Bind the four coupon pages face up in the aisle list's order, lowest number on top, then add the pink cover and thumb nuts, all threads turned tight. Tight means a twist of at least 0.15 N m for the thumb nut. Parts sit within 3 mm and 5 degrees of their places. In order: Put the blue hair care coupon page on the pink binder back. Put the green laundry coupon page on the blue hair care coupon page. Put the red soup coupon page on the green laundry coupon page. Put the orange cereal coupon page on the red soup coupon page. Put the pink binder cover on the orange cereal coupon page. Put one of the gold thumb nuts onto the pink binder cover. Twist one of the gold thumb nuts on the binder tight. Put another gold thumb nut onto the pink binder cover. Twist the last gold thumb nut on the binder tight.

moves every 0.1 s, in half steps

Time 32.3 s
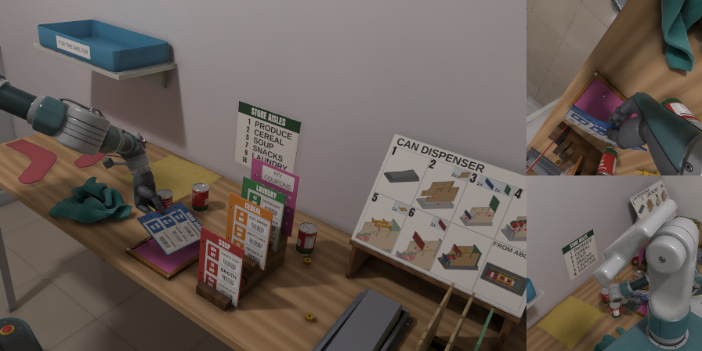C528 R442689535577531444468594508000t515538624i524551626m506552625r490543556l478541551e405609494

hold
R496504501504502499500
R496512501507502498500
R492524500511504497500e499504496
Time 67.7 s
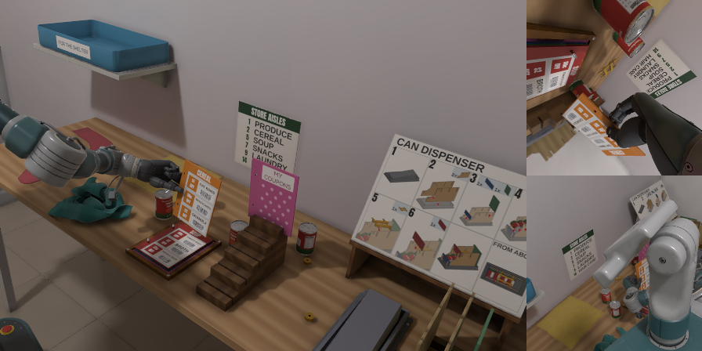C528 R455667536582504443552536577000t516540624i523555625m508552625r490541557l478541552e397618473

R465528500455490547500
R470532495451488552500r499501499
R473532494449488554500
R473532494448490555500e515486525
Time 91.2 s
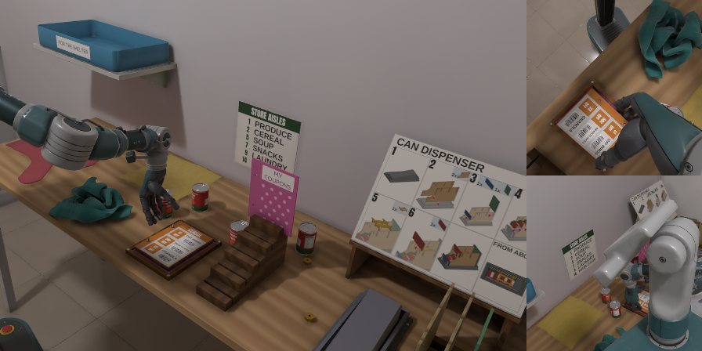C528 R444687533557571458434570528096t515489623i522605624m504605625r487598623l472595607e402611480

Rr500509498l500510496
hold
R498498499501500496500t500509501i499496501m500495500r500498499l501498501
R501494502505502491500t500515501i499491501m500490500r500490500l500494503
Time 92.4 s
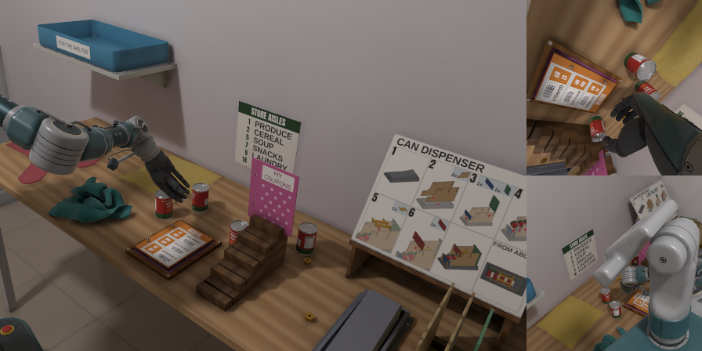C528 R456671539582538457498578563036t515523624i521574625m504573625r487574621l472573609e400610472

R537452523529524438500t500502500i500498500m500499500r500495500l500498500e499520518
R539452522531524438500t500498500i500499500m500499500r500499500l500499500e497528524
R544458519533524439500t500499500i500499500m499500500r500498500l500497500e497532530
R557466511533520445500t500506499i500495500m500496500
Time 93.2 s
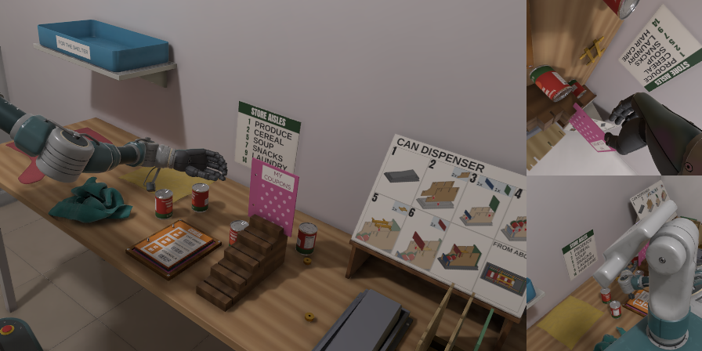C528 R484658541581501441558517580022t515529624i521566625m504567625r487566621l472568609e398620481

R583504475528500477500i500500501
R558502482519498485500
R535500487513498491500i500499500
R514498494
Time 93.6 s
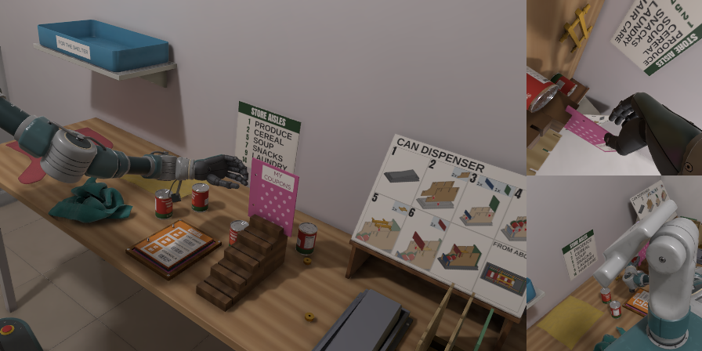C528 R498659537581500441559497581023t515528624i521566626m504566625r487566621l472568609e398622486

hold
hold
hold
R501500496
R509500490t500502500i500497500m500497500r500497500l500497500
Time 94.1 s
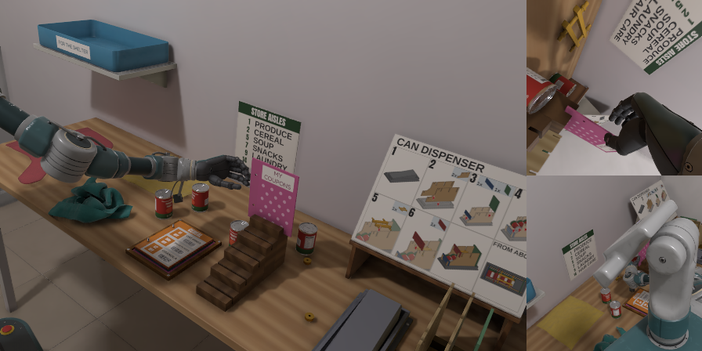C528 R499659536581500441559496581023t515528624i521565625m504566625r487566621l472568609e398622486

R517498484498502499500t500504500i500495500m500495500r500495500l500495500
R525498480i500495500m500495500l500495500
R525498480t500504500i500495500m500495500r500495500l501495500e505492512
R520498483t500503500i500495500m500495500r500495500l501495500
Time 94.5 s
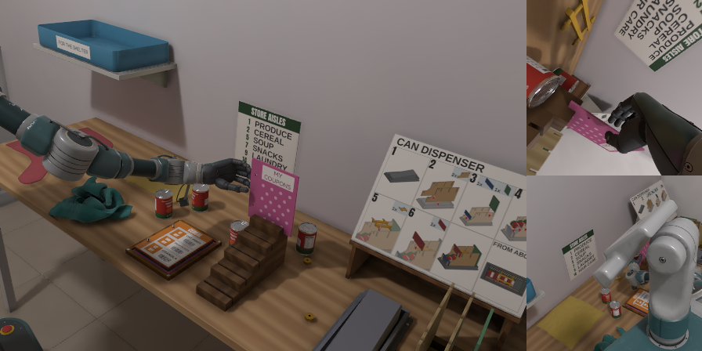C528 R504659533580500441559497580014t515532624i521560626m504561625r487561621l472563609e399622488

R512496487t500503501i500494500m500495500r500495500l500495500
R504498493t500503501i500494500m500495500r500495500l500495500
R501498498t500504500i500494500m500495500r500495500l500495500
R498498499t500506500m500495500r500495500l500495500
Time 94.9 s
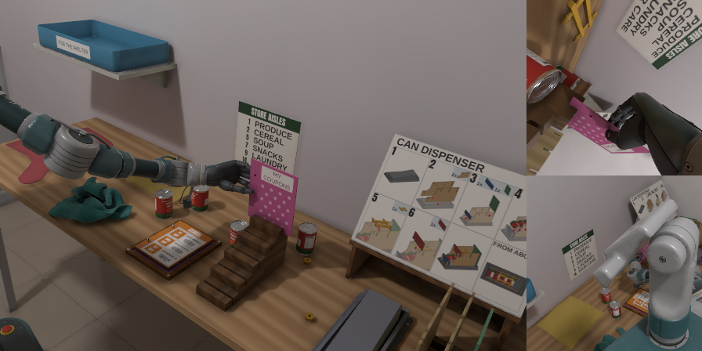C528 R507659531580500441559497580004t515535625i521554626m504555626r487555622l472556609e399621488

Rt500506500m500496500
Rt500508498i500494498m500498499r500495500l500495500
Rt502523490i499486494m500495496r500495500l500495500
Rt505536480i498478489m501491494r501495498
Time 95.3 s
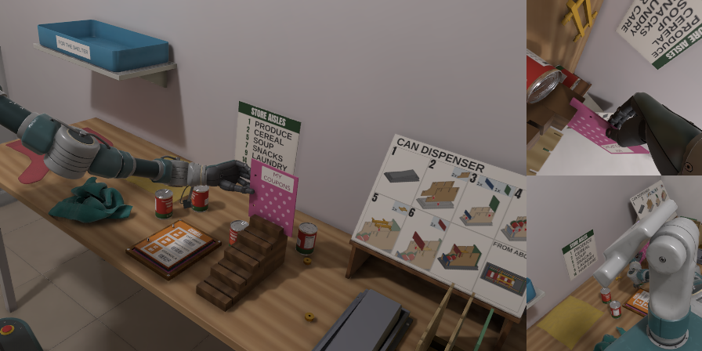C528 R507659531580500441559497580000t515537625i522552626m504552625r487551622l472551609e399621488

R496496501t506540476i497477488m501490494r502493497
R493494502i497476488m501489495r502492496l501498499
R488486507t505539477r501493497
R482474511500500500500
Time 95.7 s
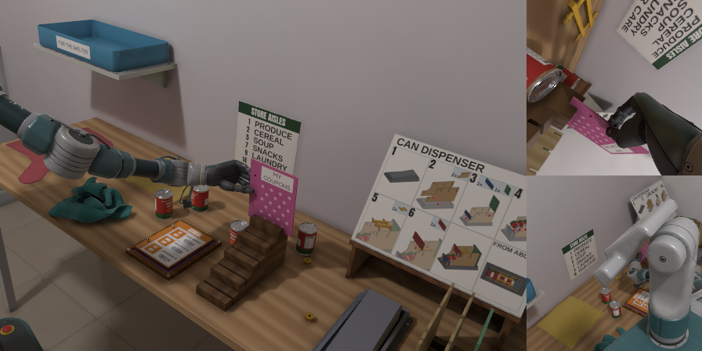C528 R507659531580500441559498580000t516539624i521551626m507551625r487550622l472549609e399621488

R466460523499500502500
R446446534499500504500
R431458542497500510500
R428474545494500515500
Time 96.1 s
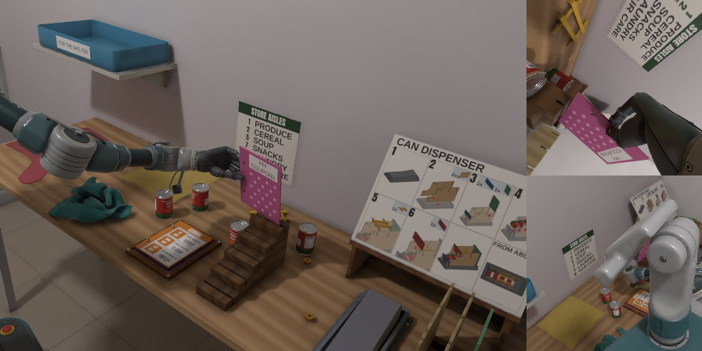C528 R497651537581503441559501581000t517539624i521552626m507550625r487548621l473548609e399618482

R420486551490498520500e506488495
R413490553487498523500
R409498546481498528500
R413506535474496532500
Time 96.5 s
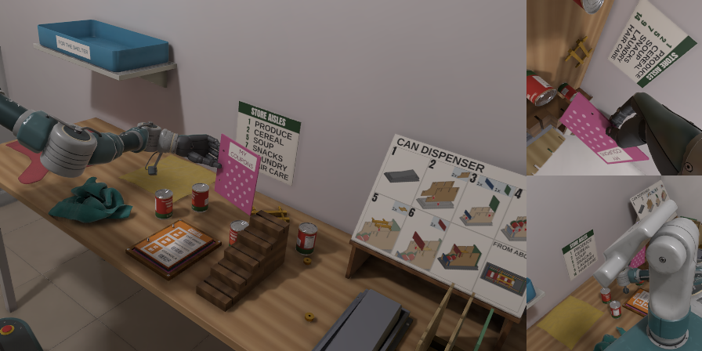C528 R480650548581511442556519581000t517539624i521552626m507550625r487548621l473548609e400616482

R421522514464492537500i497474486r501496499
R426536497454488543500
R431548479446486549500
R436554470441486551500e506486502
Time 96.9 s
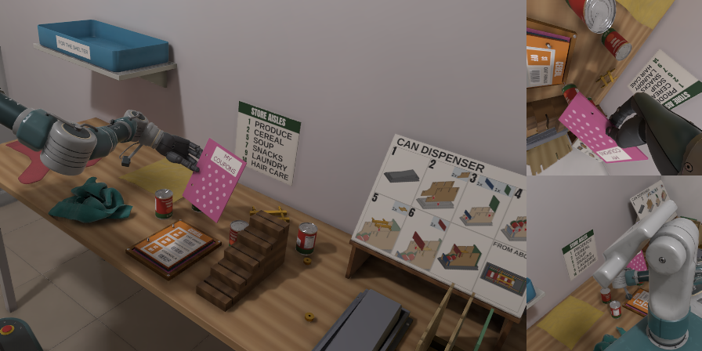C528 R464657548581517444537559572000t517539624i522552626m507550625r487548622l473548609e401614481

R437556467438486553500e507488511
R436558469438484553500
R436558469438484553500
R436556469440486553500
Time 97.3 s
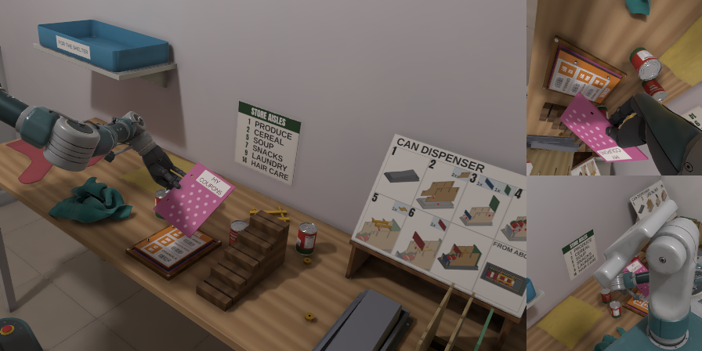C528 R451670541580523445500592539000t517539624i522552626m507550625r487547622l473548609e402614484

R443552473446486549500
R451544475453488540500
R466532482467492528500
R476520489478496517500
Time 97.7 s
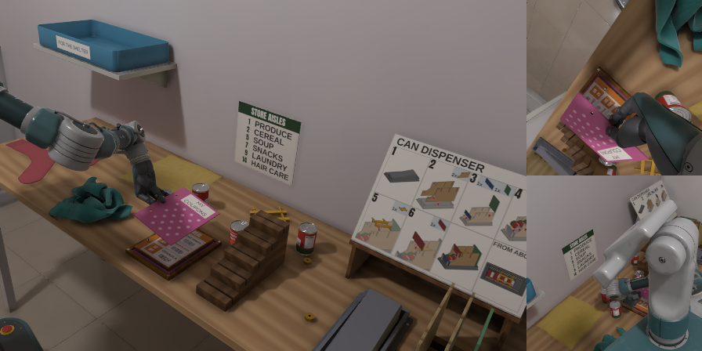C528 R441680536578527444470595505000t517539624i522552626m507550625r487547622l473548609e401617490

R487508494489498509500
R494502498497500503500
R498498499
hold
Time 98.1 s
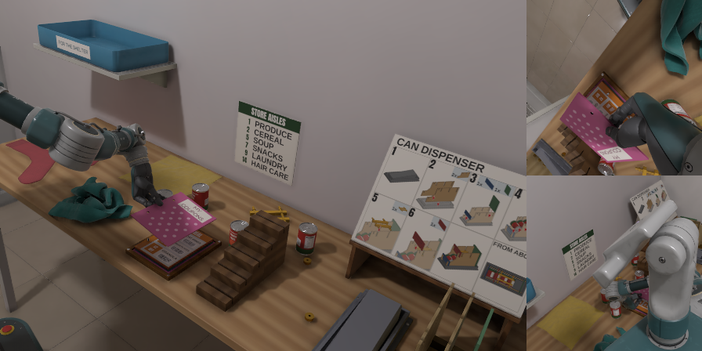C528 R440682536577528443466594500000t517539624i522552626m507550625r487547622l473548609e401618492

Rt503536480i497476488m498492495
R498504499502500501500t502531484i497479490m497494496r501497498
R498510499503500503500t502527488i498481492m498495497
R498522499507502506500t501524490i498483493r501498499
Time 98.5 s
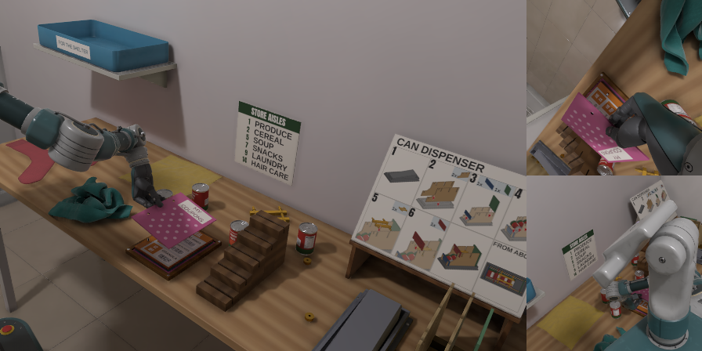C528 R440683536577529443465594501000t517539624i521553626m504551625r487547622l473548609e401618491

R498532501510502509500t501522491i498483493m500496498r500499499l500501500
R498540501511500512500t501521491i500484493
R498544499513500512500t502520492r500501500
R497542497512500514500t502519492m500497499r500501501
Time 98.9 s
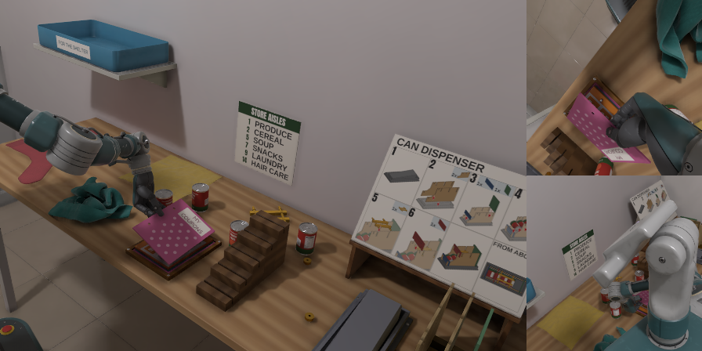C528 R440692536574540445457590509000t516539624i519552626m504550625r487547621l473548609e400620490

R499536498512500514500i501485494
R498528499511500512500t501518493
R498520499508500509500i500486494r500498499
R498512499506500508500i498485494
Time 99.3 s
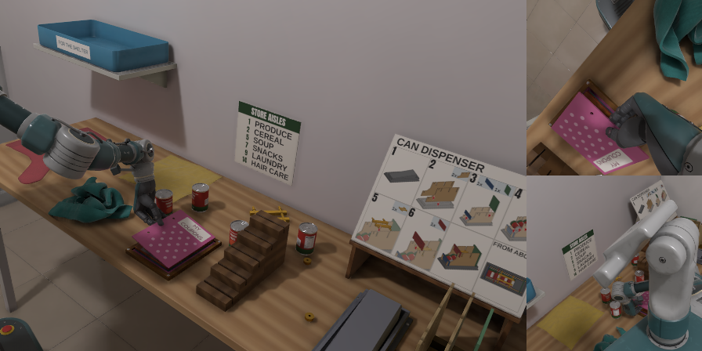C528 R440699536570550449450585515000t517539624i522553626m504551625r487549623l473548609e399622489

R498508501505500506500
hold
hold
hold
R496500499
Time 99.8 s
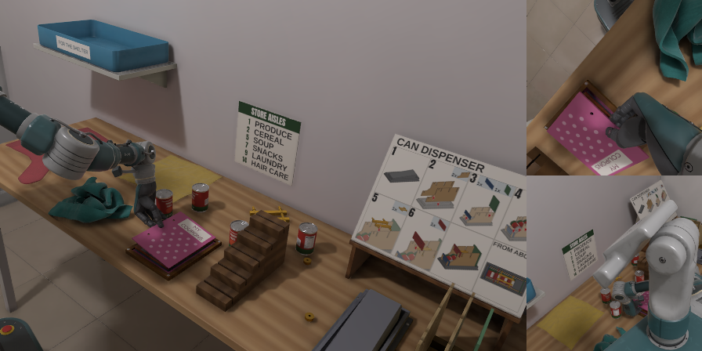C528 R440700536569553450448584517000t517539624i522553627m504551625r487549622l473548609e399622489

R496502499
R494506498
R494508498501502502500t499517493i498485494
R496506499
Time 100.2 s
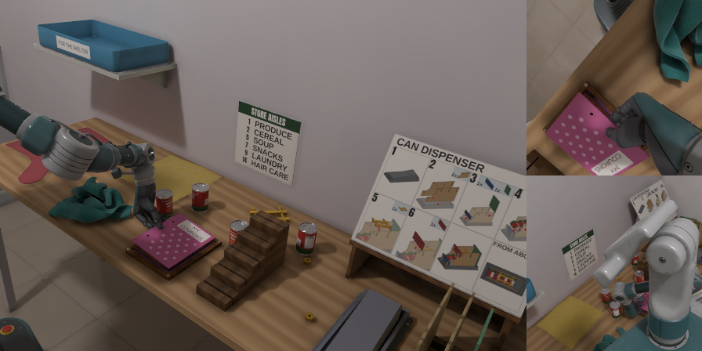C528 R440701535568553449448584518000t516538624i522553626m504551625r487549622l473549609e398622489

R498504499
hold
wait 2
R498498499500500500500t500509497i499492497m500498499r500499500
Rt500500501i500499500m500499500r500499500
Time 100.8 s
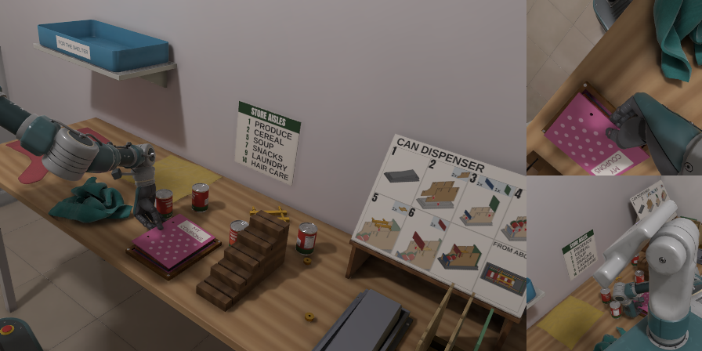C528 R440702535568553449448584518000t516538624i522553626m504551625r487549622l473549609e398623489

Rt500499500i500501500m500501500r500501500l500501500
Rt500499500i500501500m500502500r500502500l500502500
Rt500499499i500501499m500503499r500503500l500503500
Ri500502500m500502500
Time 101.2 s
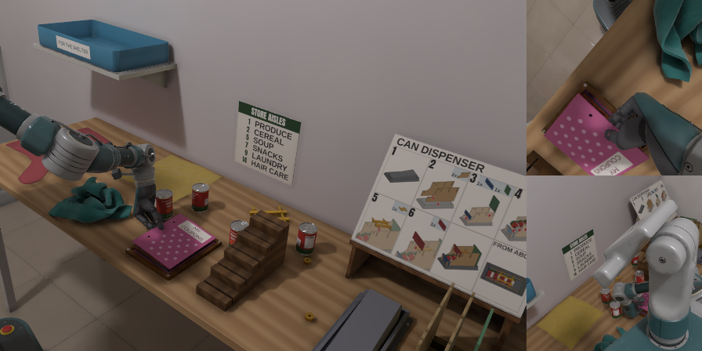C528 R440702535568553449448584518005t516534625i522554627m504553625r486551623l473550608e398623489

Ri500503499
Ri500504499
Rt500499499i501508499m500502500r500502500l500502500
R498498499502502501500t500499500i500504500
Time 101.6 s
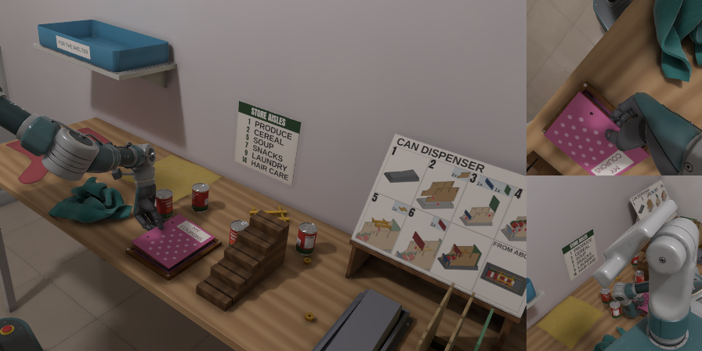C528 R440702535568553449448583518006t517534624i522558626m504554625r486552623l473552608e398623489

R500496500506502502500t499498500i500506500m500507500r501506499l499506500
R501494498510504501500t499500501i499504500m500507500r501508499l499509500
R501492496513506504500t499498500i499507499m500510500r501508499l499509501
R502492494515506506500t499498500m500509500r500506500l500508501
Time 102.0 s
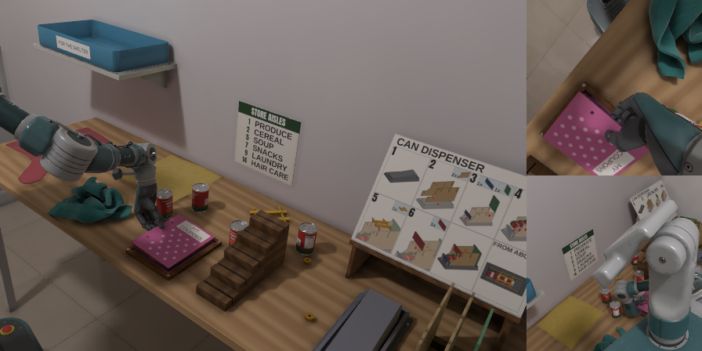C528 R440701535565558451447581525014t516533624i522562625m504561625r487560622l472561609e398621486

R504494495517504513500t499496500i499505500m500509500r500505500l500507500
R504496495519504520500i500501501m500507501
R506496493520502525500t500495500i500502501m501507501r500504500l500505500
R506496493519500527500r500503500
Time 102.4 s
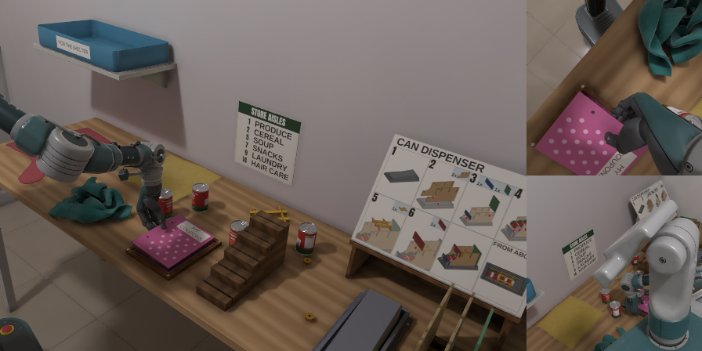C528 R441701534555572458438569536023t515529624i521566625m504568624r487565622l472568609e398619481

R506498493519498527500i500503500e503488490
R506500495519498528500
R505500497519498528500
R503502497519498528500m499502502
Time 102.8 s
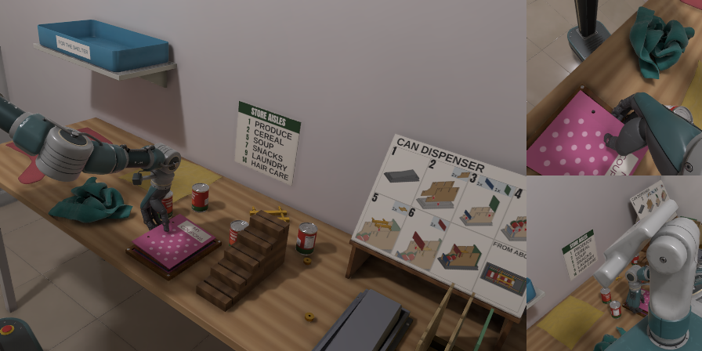C528 R442701534539587470425549544028t515526624i521567625m505572625r487567622l472570609e399618480

R501502498518498524500i500502501m499497501
R498500499514498517500m499495500
R498500499508498509500t500501500i500502501m500499499r500499500l500498500
Rt500507499i500496499m500499499r500497500l500496500
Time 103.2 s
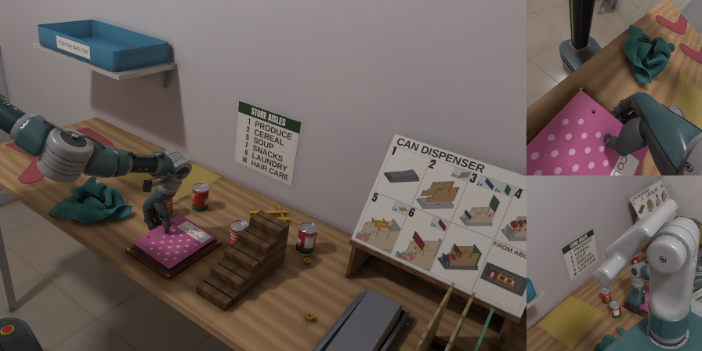C528 R443702534528594480418534547028t515526624i521569626m504569626r487568622l472570609e398619481

Rt501512498i500493498m500499499
Rt501510498
Rm500498500l500498500
R496500501501500502500t500508498m500499500l500499500
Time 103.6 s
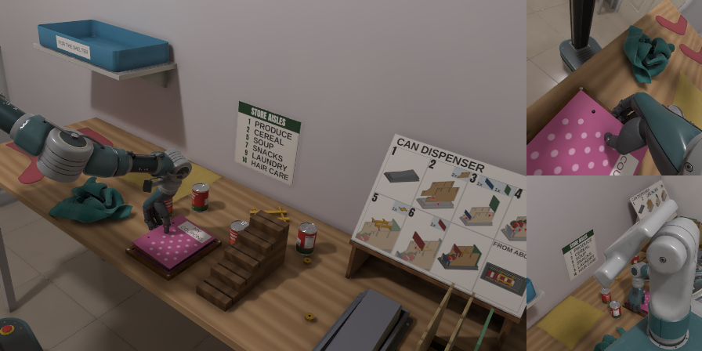C528 R443702534528594480418534547024t515529624i521568625m504568625r487567622l472566609e398619481

R496500501503500505500t500503499i500497499r500500499l500502500
R496502501503500505500t500496500i500502500m500503500r500504499l500507500
R494502500504500507500t500494501i500503500r500505499l500508500
R493502502504500507500t500492501i500504500m500505501r501506500l500508500
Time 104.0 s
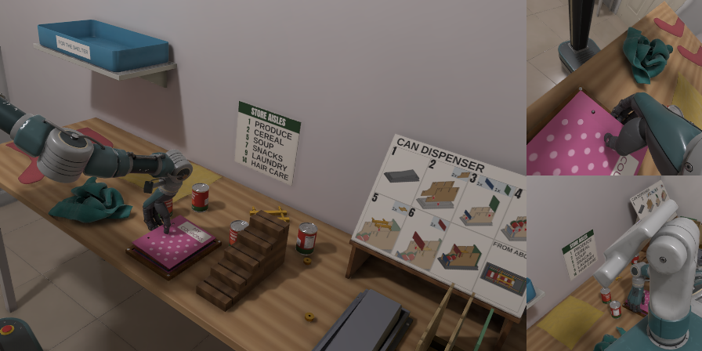C528 R442702534525595482417531547029t515526624i521570626m504570625r487570621l473571609e398619481

R496500501505500506500t500493501i500504500
R493500502505500506500t500496500m500503500r500503500l500503500
R494500500503500505500
R496500501501500502500
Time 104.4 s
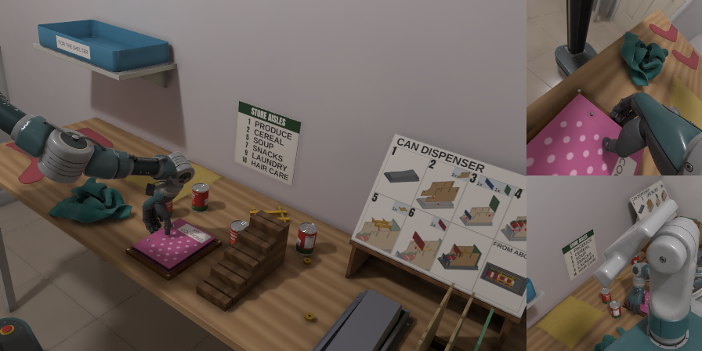C528 R441703534521596484416526548039t515520625i521574626m504573625r488574621l473576609e398620482

hold
R496498501502500501500
hold
R498498499500500500500
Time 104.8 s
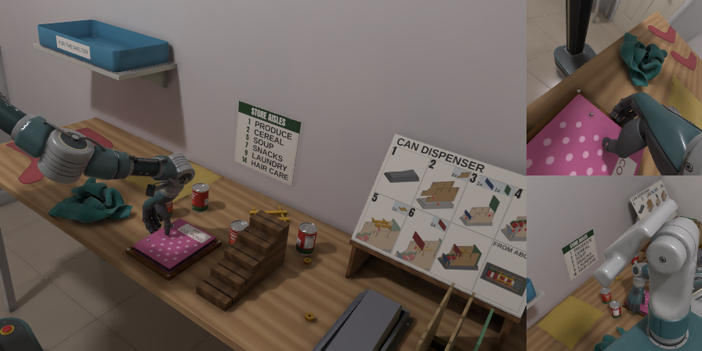C528 R441703534521597485416525548039t515520625i521574626m504574625r487575621l473576609e398620482

hold
hold
R496490499498500499500m500501500l500501500
R496476499497498497500
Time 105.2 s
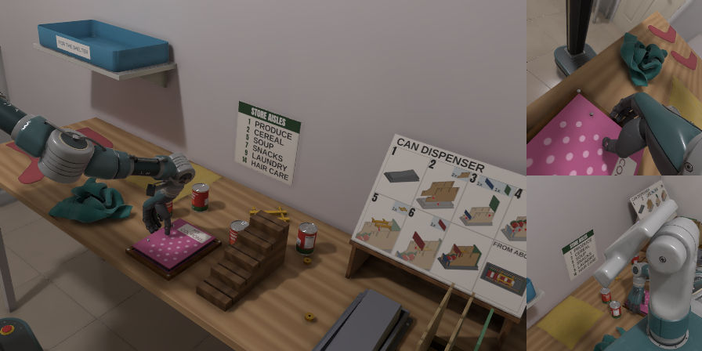C528 R441702534521597485416525548039t515520625i521574626m504574625r487575621l473576609e398620482

R498456499493496494500
R501440498492496491500
R501432498492494491500
R499436498492494491500
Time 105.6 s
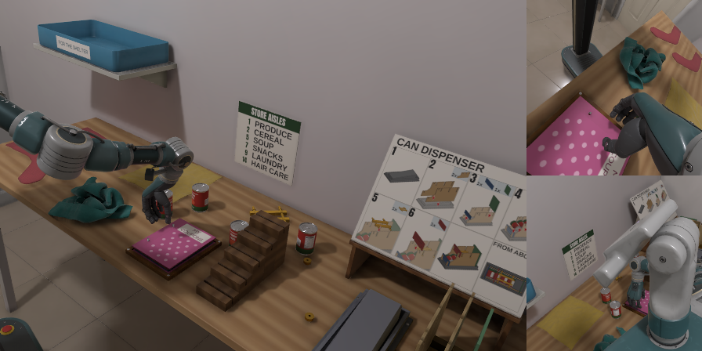C528 R442691534526595481416532544040t515519625i521574626m504574625r487575621l473577609e399615478

R498450499493496494500
R498468499495498496500
R498484501
hold
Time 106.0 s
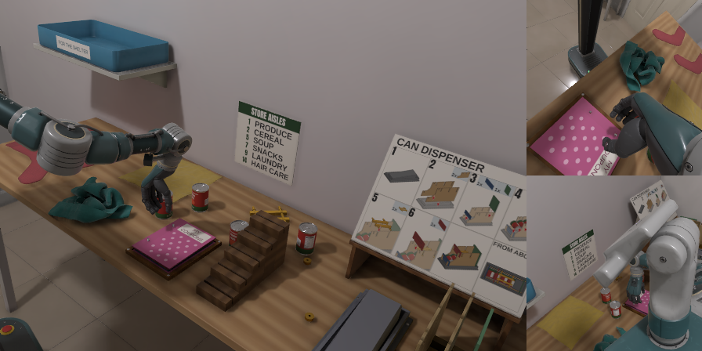C528 R442683534530593478416537541040t515519625i521574626m504574625r487575621l473577609e400612476

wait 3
Rt500499500i500502500
Rt500492501i500510502m500505501r500495498l500499500
Rt500481501i501521501m501515502r501481487l502485496
Rt500473499i502524500m502525501r502466464l506467481
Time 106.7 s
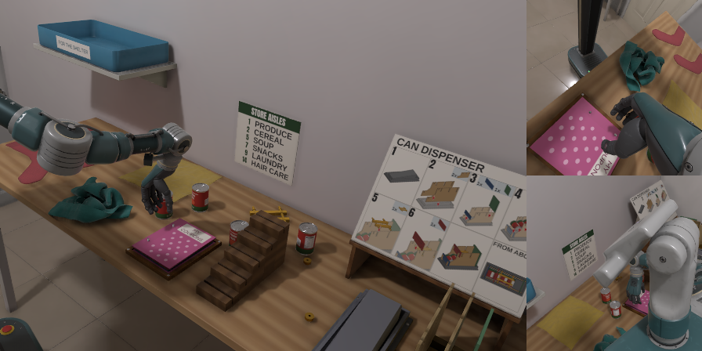C528 R442683534530593478416536541055t515512626i522584627m504580626r488567618l473573609e400612477

Rt500476497i502521497m502526499r502471455l506464460
Rr501486463l502478457
Ri501506498l501495473
Rr501500494l501501490
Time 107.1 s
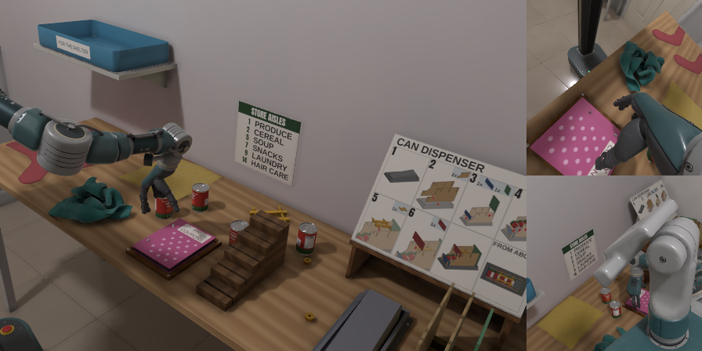C528 R442683534530593478416536541096t515489623i524605624m506605625r489539571l478538564e400612477

Rr501500498
Rr501500498l501500498
R498492499r500500498
R498480499r500500498l500500498
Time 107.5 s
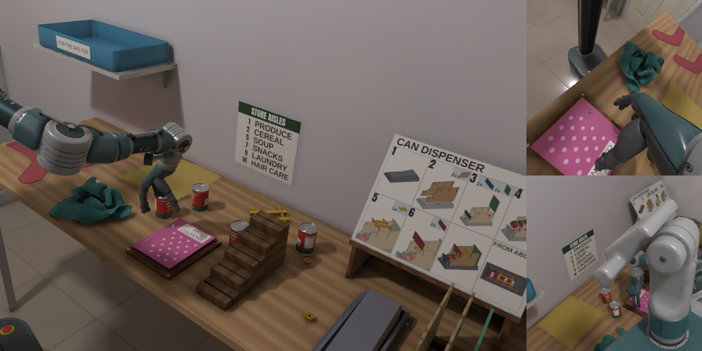C528 R442682534530593478416536541096t515488623i524606624m506606625r490539568l479539561e400612476

R498462499
R496444501l500500499
R498438501r500501499e507472492
R498446501
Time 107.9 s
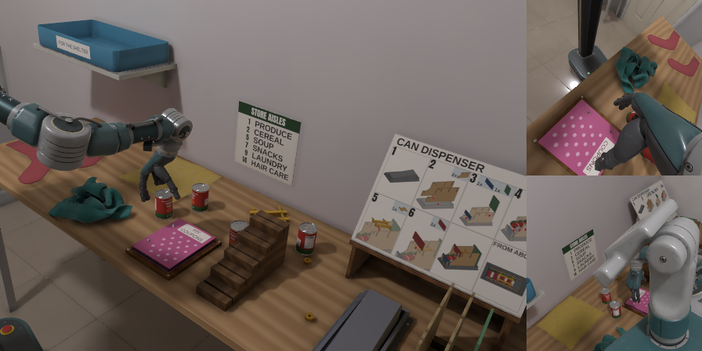C528 R442671534530593478416537541096t515488623i524606624m506606625r490540567l479539560e401608474

R498464499
R496484499
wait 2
R498498501
hold
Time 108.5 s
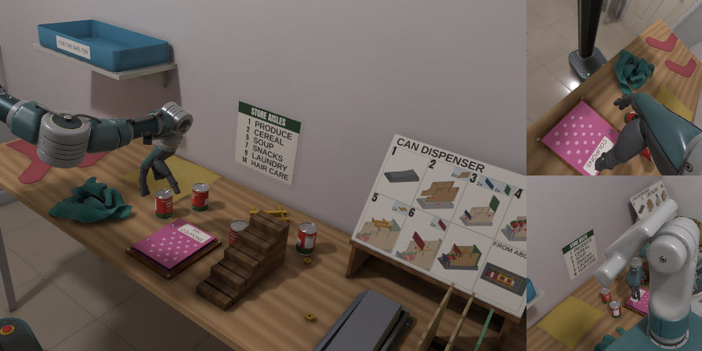C528 R442668534530593478416536541096t515488623i524606624m506606625r490540566l479539560e402606474

B500499500
B502495500
B503489500
B505483500
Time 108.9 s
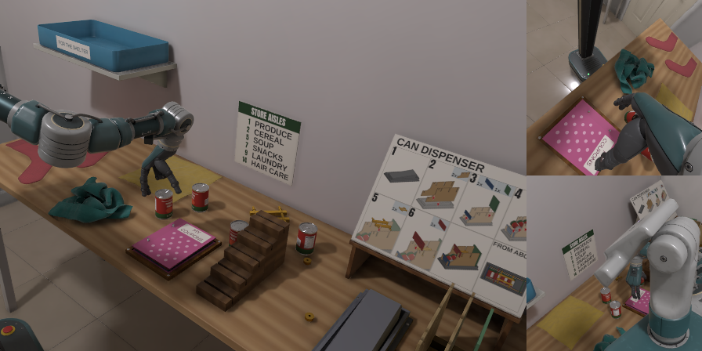C528 R444668533530593478416537541096t515488623i524606624m506606625r490540566l479539560e403606473

B507478500
B509474500
B510470501
R496498501 B510466501
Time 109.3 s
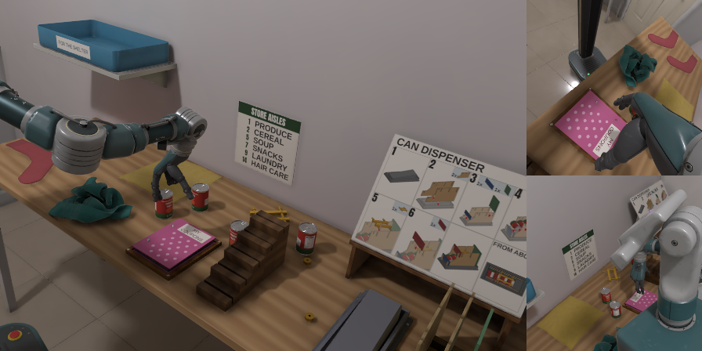C528 R454668527530593478416536541096t515488623i524606624m506606625r490540566l479539560e413606467

B511461501
B513458500
B514456500
B514454500
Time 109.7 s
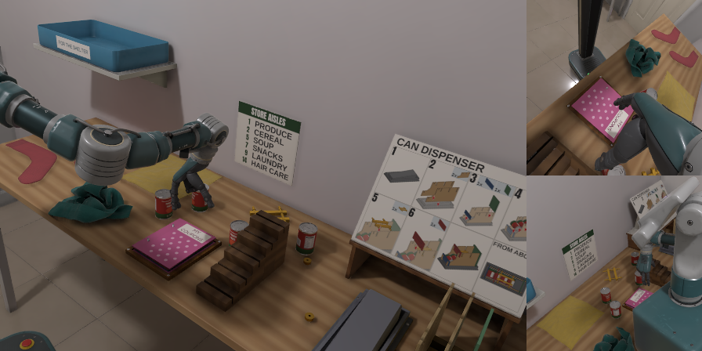C528 R469668518530593478416536541096t515488623i524606624m506606625r490540566l479539560e429606458

B515452501
B515450501
B515450501
B515450501
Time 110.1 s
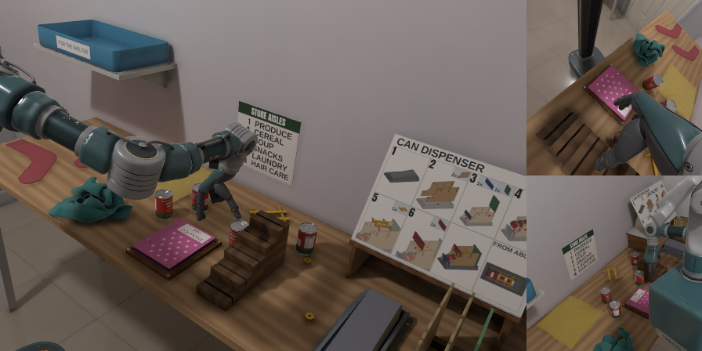C528 R488668507530593478416536540096t515488623i524606624m506606625r490540566l479539560e448606447

B515451501
B515452500
B515454500
B514456500
